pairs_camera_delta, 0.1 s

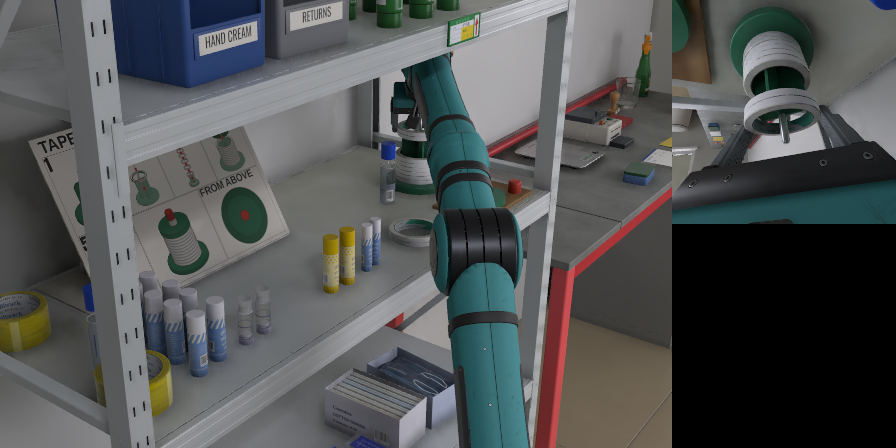R 172 -202 1918, 3 47 88, -100 -2 5, 90. Base. Camera 715, 0 -92 -40

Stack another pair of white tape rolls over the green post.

position x=+0 y=+6 z=+3 rotation rx=-0.1 ry=+0.0 rz=+0.0 grip=-5 | base forward=+0 left=+0 turn_left=+0.0
